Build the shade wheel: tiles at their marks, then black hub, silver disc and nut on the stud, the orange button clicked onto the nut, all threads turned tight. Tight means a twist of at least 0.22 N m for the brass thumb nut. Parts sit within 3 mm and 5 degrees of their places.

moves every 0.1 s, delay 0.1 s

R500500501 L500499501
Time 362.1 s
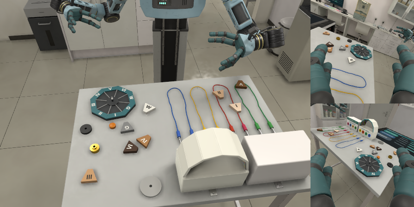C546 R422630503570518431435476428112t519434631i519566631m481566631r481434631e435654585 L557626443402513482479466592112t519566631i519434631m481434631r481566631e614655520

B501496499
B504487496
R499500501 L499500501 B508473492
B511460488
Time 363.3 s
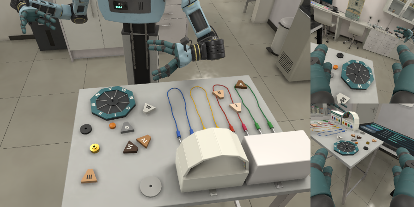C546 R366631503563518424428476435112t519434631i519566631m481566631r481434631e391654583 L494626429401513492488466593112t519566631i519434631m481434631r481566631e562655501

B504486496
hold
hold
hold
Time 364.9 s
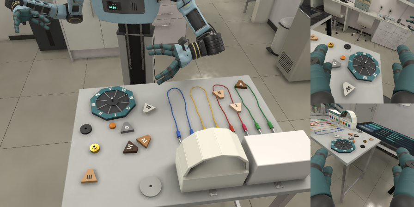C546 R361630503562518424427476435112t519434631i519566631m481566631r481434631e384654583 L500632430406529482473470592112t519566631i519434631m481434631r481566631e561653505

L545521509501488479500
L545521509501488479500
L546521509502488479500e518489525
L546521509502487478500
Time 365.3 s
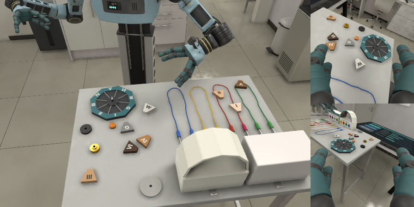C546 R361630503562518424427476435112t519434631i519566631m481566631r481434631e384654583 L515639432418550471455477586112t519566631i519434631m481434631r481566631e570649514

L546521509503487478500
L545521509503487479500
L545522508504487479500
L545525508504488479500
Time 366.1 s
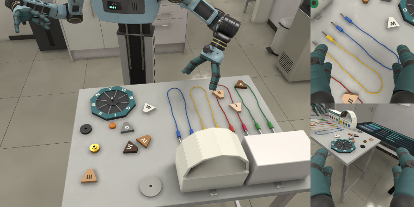C546 R361630503562518424427476435112t519434631i519566631m481566631r481434631e384654583 L544656437457580458428498570112t519566631i519434631m481434631r481566631e577644528

L507531501
L502522501501499498500
hold
hold
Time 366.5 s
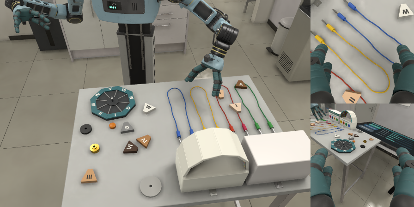C546 R361630503562518424427476436112t519434631i519566631m481566631r481434631e384654583 L547665437461582458426500568112t519566631i519434631m481434631r481566631e576645532

hold
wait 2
R500501498
R499504493500501501500
R498509485500503502500
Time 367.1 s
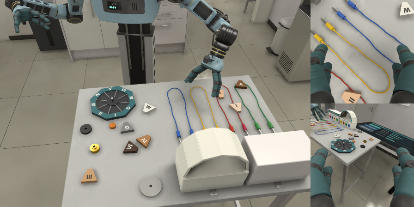C546 R361630503562518424427476436112t519434631i519566631m481566631r481434631e384654583 L547666437462583458426500568112t519566631i519434631m481434631r481566631e576645532

R497515475499505503500
R498520465499507504500
R499526455498508507500
R501530446498510510500
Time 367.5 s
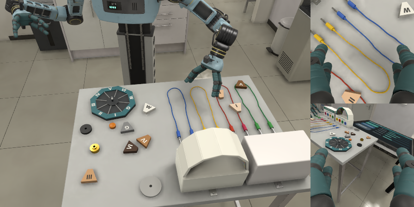C546 R360634496558519421426474439112t519434631i519566631m481566631r481434631e384656581 L547666437462583458426500568112t519566631i519434631m481434631r481566631e576645532

R504533438497511514500
R508533431495511518500
R514531425493511522500e505513476
R521526420490511527500e505514474
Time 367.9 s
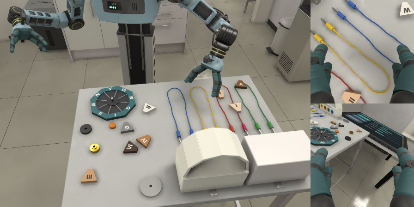C546 R361645477547523415424462447112t519434631i519566631m481566631r481434631e385660574 L547666437462583458426500568112t519566631i519434631m481434631r481566631e576645532

R531516418486511533500e507514471
R542502418480510538500e509514468
R555484421474508543500e510513465
R570465428468506546500e511512463
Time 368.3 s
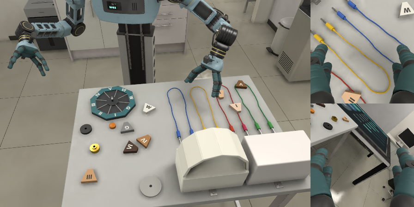C546 R369652451530524408436433462112t519434631i519566631m481566631r481434631e386665565 L547666437462583458426500568112t519566631i519434631m481434631r481566631e576645532

R586450438463503548500e511511461
R602445449461500549500e510509459
R613452459461498552500e508506456
R616462466460498559500e504502452
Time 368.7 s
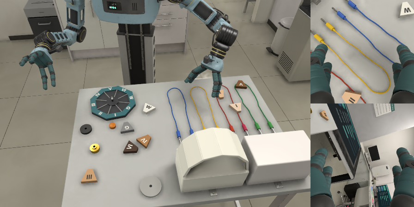C546 R392639428518501402478403495112t519434631i519566631m481566631r481434631e390668552 L547666437462583458426500567112t519566631i519434631m481434631r481566631e576645532

R611467471456500567500e499498447
R606464479449502575500
R605459491439503581500
R610460506430503584500e495484437
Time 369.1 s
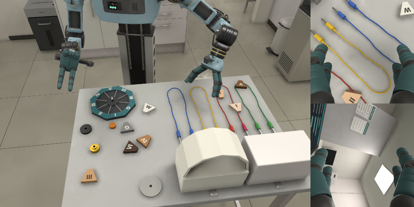C546 R427627417527472408544418538112t519434631i519566631m481566631r481434631e392669537 L547666437462583458426500567112t519566631i519434631m481434631r481566631e576645532

R615471521423500585500e496479438
R618491534419496584500e498475439
R614517543418491583500e499471442
R602542545420486580500e500469446
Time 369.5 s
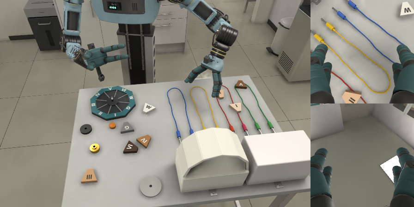C546 R463615421563451440576525560112t519434631i519566631m481566631r481434631e392664518 L547666437462583458426500568112t519566631i519434631m481434631r481566631e576645532

R584561543424483576500e502467450
R564573536429480572500e504466454
R544576526434479567500e506466459
R525573515439480563500e508467463
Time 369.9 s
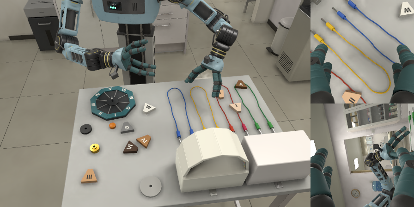C546 R495631435598490482512599508112t519434631i519566631m481566631r481434631e393655502 L547666437462583458426500567112t519566631i519434631m481434631r481566631e576645532

R510566504444481558500e509468468
R498555495450483553500e509470473
R490544487456485547500e509472476
R484532482461487542500e509475480
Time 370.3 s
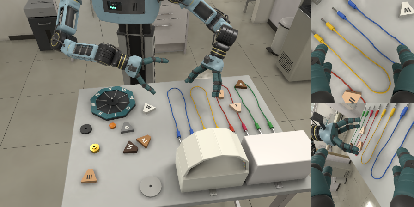C546 R501655439588546491457572445112t519434631i519566631m481566631r481434631e395645492 L547666437462583458426500568112t519566631i519434631m481434631r481566631e576645532

R482523480466490536500e508478484
R483514481472492531500e507481487
R484509483478494525500e506485490
R487504486484496518500e505489493
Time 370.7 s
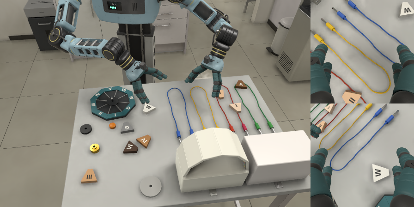C546 R496665432564573477445523419112t519434631i519566631m481566631r481434631e397638486 L547666437462583458426500568112t519566631i519434631m481434631r481566631e576645532

R491501491489498512500
R495500496
hold
hold
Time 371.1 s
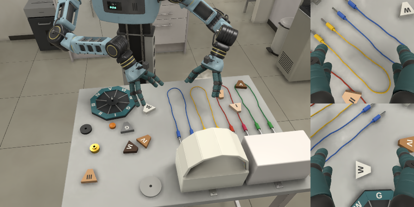C546 R492666428553579468446501416112t519434631i519566631m481566631r481434631e398635485 L547666437462583458426500568112t519566631i519434631m481434631r481566631e576645532

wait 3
R499499502
hold
hold
R499499502
hold
hold
R499506502t500504500i500495500m500495500r500505500
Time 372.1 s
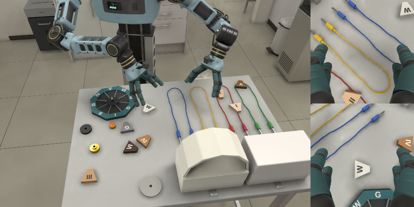C546 R492666428552579467446500416112t519434631i519566631m481566631r481434631e398635484 L547666437462583458426500568112t519566631i519434631m481434631r481566631e576645532

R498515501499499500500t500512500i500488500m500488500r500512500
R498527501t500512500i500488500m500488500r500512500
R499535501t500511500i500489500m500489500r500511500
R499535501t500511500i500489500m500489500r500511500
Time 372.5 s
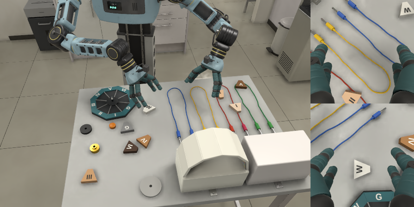C546 R492671428552579467447500415093t519446631i519555632m481555631r481445631e398636485 L547666437462583458426500568112t519566631i519434631m481434631r481566631e576645532

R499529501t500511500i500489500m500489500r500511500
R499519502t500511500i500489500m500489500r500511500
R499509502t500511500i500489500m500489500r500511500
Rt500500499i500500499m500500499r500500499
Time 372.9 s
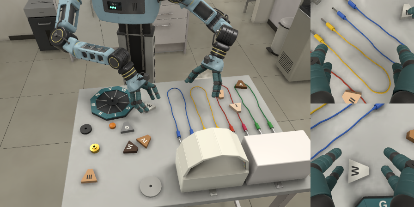C546 R492680428552579467447500415067t519459631i519542632m481543632r481458632e398640487 L547666437462583458426500568112t519566631i519434631m481434631r481566631e576645532

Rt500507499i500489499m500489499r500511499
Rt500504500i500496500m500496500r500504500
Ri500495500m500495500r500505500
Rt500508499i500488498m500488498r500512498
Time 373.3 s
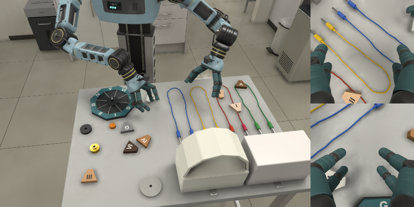C546 R492681428552579467447500415053t519466631i519535631m481535631r481465631e398640488 L547666437462583458426500568112t519566631i519434631m481434631r481566631e576645532

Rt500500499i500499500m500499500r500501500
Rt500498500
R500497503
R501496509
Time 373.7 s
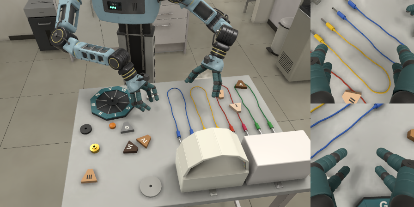C546 R492681428552579467447500415050t519467631i519532631m481532631r481468631e398640488 L547666437462583458426500568112t519566631i519434631m481434631r481566631e576645532

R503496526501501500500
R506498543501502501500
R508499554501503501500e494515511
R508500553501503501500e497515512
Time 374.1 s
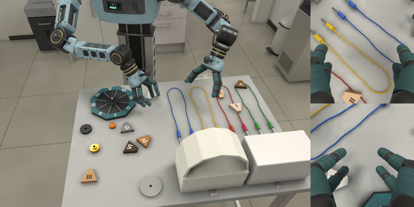C546 R493680437551579467446500416052t519466631i519534631m481534631r481466631e397641489 L547666437462583458426500568112t519566631i519434631m481434631r481566631e576645532

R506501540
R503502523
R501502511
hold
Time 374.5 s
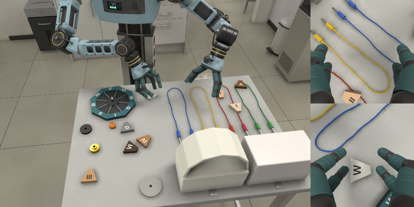C546 R495680448550580466444500417052t519466631i519534631m481534631r481466631e396645492 L547666437462583458426500568112t519566631i519434631m481434631r481566631e576645532

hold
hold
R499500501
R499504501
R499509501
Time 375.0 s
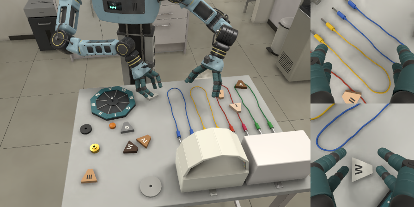C546 R495681449550580466444500417052t519466631i519534631m481534631r481466631e396645492 L547666437462583458426500568112t519566631i519434631m481434631r481566631e576645532

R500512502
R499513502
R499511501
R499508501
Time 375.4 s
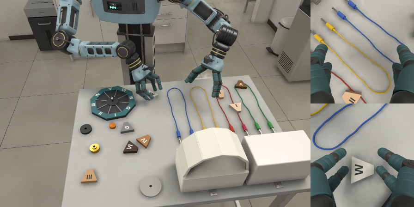C546 R495684449550580466444500417052t519466631i519534631m481534631r481466631e396646493 L547666437462583458426500568112t519566631i519434631m481434631r481566631e576645532

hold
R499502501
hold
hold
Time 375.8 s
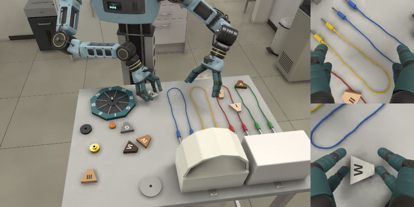C546 R495686449550580466444500417052t519466631i519534631m481534631r481466631e396647493 L547666437462583458426500568112t519566631i519434631m481434631r481566631e576645532

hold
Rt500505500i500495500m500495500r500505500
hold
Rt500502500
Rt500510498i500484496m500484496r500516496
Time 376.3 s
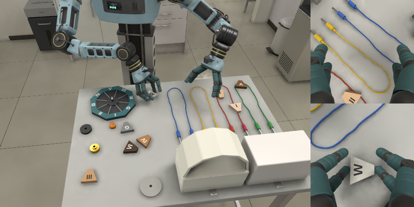C546 R495686449550580466444500417044t519470631i519530631m481530631r481470631e396647493 L547666437462583458426500568112t519566631i519434631m481434631r481566631e576645532

Rt500516495i500475492m500475492r500525492
R500495501t500499500i500502500m500499500r500501500
R500491501t500493502i500511503m500501501r500499501
R499485501
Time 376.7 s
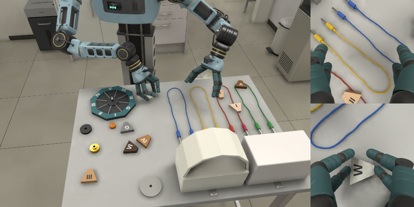C546 R495686449550580466444500417025t519477629i519518628m481529631r481471631e396647493 L547666437462583458426500568112t519566631i519434631m481434631r481566631e576645532

R499483501m500499500r500501500
R499486501
R499491501
Rm500498500r500502500
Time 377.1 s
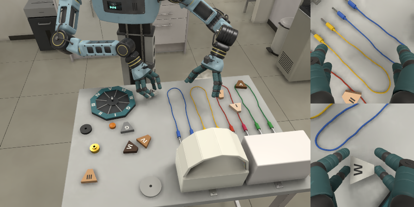C546 R495681449550580466444500417041t519471631i519528631m481530631r481470631e396645492 L547666437462583458426500568112t519566631i519434631m481434631r481566631e576645532

Rr500502499
Rm500498499
Rm500497499r500503499
hold
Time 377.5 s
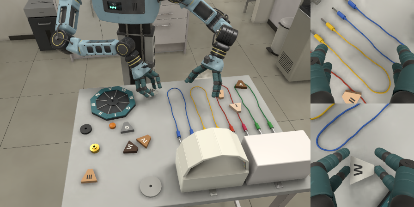C546 R495681449550580466444500417041t519471631i519529631m481530631r481470631e396645492 L547666437462583458426500568112t519566631i519434631m481434631r481566631e576645532

R499499501
R498495501500501500500
R495492500500503500500r500503500
R486491498500509500500
R475493496500516500500m500497500
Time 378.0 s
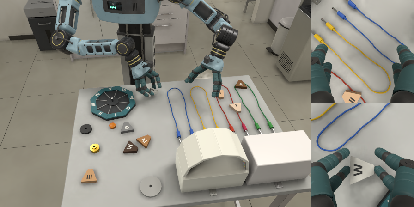C546 R495680449550580466443500418041t519471631i519529631m481530631r481470631e395645492 L547666437462583458426500568112t519566631i519434631m481434631r481566631e576645532

R467496494500522500500r500504500
R463498493500525500500m500496500
R462499493500526500500
R461500492500526500500m500496499e488509511
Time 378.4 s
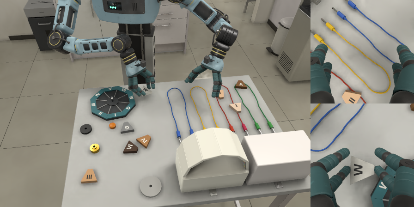C546 R486678447542580457428500431041t519471631i519529631m481530631r481471631e391646494 L547666437462583458426500568112t519566631i519434631m481434631r481566631e576645532

R461500492500526500500r500504499e488505508
R461500493500526501500m500496499e486497502
R463499493500525501500e486489496
R466500493500523501500e487486494
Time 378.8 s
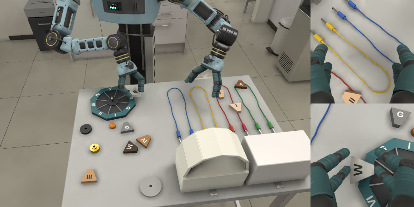C546 R474678444528580447411501454041t519471631i519529631m481530631r481471631e386648497 L547666437462583458426500568112t519566631i519434631m481434631r481566631e576645532

R474502495500518500500e490488494
R482504497499512500500e493491496
R489504499m500495499
Rr500505499
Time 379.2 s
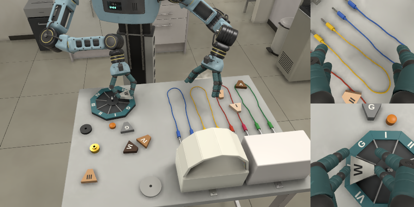C546 R464679442516580442404500474041t519471631i519529631m481530631r481471631e383644495 L547666437462583458426500568112t519566631i519434631m481434631r481566631e576645532

hold
R499500501
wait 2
R500503501
R500506501e500496496
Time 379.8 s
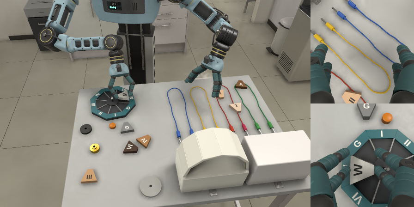C546 R463680441515580441403500476041t519471631i519529631m481529631r481471631e382643495 L547666437462583458426500568112t519566631i519434631m481434631r481566631e576645532

R499508501e499494495
R499508501e498492494
R499506501m500495499
R499504501
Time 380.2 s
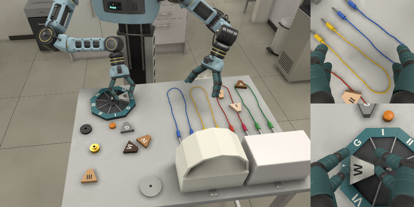C546 R463682441514580441403500476041t519471631i519529631m481529631r481471631e382642494 L547666437462583458426500568112t519566631i519434631m481434631r481566631e576645532

hold
R499501501r500506499
hold
Rm500494499
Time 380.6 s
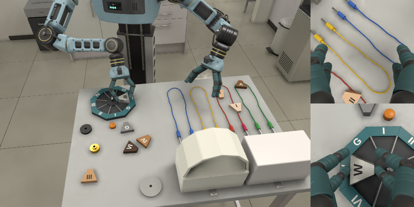C546 R463683441515580441403500476041t519471631i519529631m481529631r481471631e381641493 L547666437462583458426500568112t519566631i519434631m481434631r481566631e576645532

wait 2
Rt500495500i500506500m500500499r500500499 L491499498500502500500t500488500i500512500m500512500r500488500
Rm500501500r500499499 L481500493500504500500e500500487
Rm500502500r500498499 L465501486499508501500t500489500i500511500m500511500r500489500e501499476
Rt500498500i500502500m500502500r500498500 L451501480499511501500t500489499i500511499m500511499r500489499e500498466
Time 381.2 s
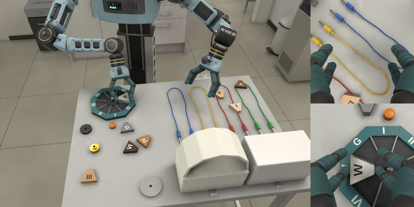C546 R463683441515580442403500476050t519467631i519533631m481530631r481470630e381641493 L544666436461583460428500569095t519555631i519444631m481444631r481556631e576645531

R499499501m500503500r500498500 L441501477499513501500t500489500i500511500m500511500r500489500e498497457
R499496500r500497501 L435501475499514501500t500489500i500511500m500511500r500489500e492500452
R499489501m500503500 L433501474499515501500t500488500i500512500m500512500r500488500e484504449
R499480501 L433502474499515502500t500494500i500511500m500511500r500489500e476508448
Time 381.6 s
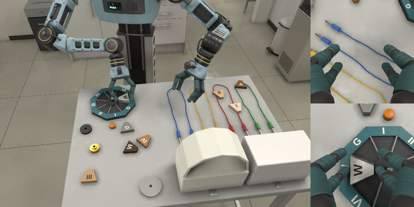C546 R463683441514580442403500476052t519466631i519534631m481533631r481467631e381641493 L525667428455582465438500579070t519542631i519456631m481456631r481544631e575644518

R497470502 L432502474499515502500t500495500i500504500m500504500r500496500e468511448
R492464502 L432501474498515502500t500497500i500505500m500505500r500495500e462511449
R478466504501500500500 L431501473498515501500t500493499i500509499m500509499r500491499e457509450
R463473506 L431501473498515501500t500498500i500503500m500503500r500497500e453505452
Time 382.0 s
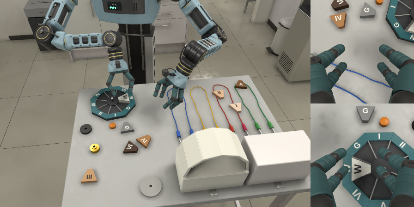C546 R462674441515580441403500476052t519466631i519534631m481534631r481466631e381639492 L504668420448581472452499588055t519535631i519464631m481464631r481536631e567647502

R448483509 L430501473499515501500e450501454
R438490510501501500500 L430501474499515502500e447497457
R433494512 L432504475499514502500t500501500
R431496512501501501500 L436509476498514501500
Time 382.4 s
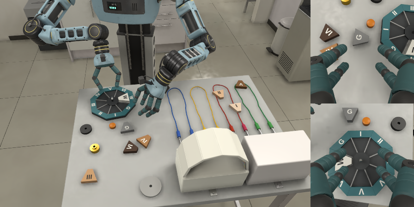C546 R446668444515580442403501476052t519466631i519534631m481534631r481466631e368635497 L483669411443580481467499594051t519534631i519467631m481467631r481533631e552648487

R431497512501500501500 L451516482498511501500
R431497512502500501500 L467521488
R432497512 L482525494
R432497512 L492526498
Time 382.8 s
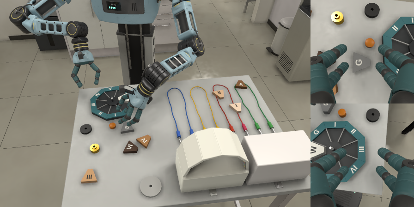C546 R424667447514581443403500476052t519466631i519534631m481534631r481466631e351628512 L468674405441580487478500597052t519534631i519466631m481466631r481534631e538646478

R432496512501500501500 L498519500
R432497511 L500511501
R435496511501500501500 L500504501500500500500
R440497510
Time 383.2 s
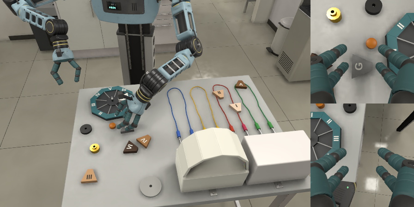C546 R402666451514582444403500476052t519466631i519534631m481534631r481466631e339616531 L466680404441579487478500598052t519534631i519466631m481466631r481534631e536647478

R450497508
R462498506
R477498504501501500500
hold
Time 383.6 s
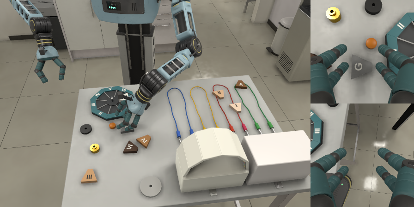C546 R387666453514582445403500476052t519466631i519534631m481534631r481466631e337605545 L466681405441579487478500598052t519534631i519466631m481466631r481534631e536647478

hold
hold
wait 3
L502499502
R503500501
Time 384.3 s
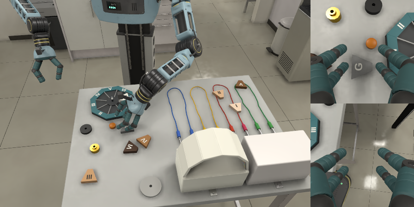C546 R385666453513583445403500477052t519466631i519534631m481534631r481466631e337604546 L466681404441579487478500598052t519534631i519466631m481466631r481534631e536647478

L502499502
hold
hold
hold
L501504501
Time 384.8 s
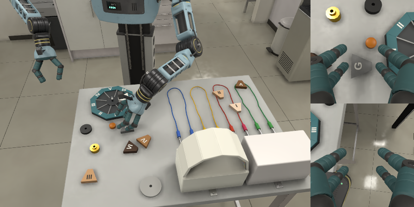C546 R385666453513583445403500477052t519466631i519534631m481534631r481466631e337604546 L466680405441579487478500598052t519534631i519466631m481466631r481534631e536647479

L501509500
L501512500
L501513500
L501511501
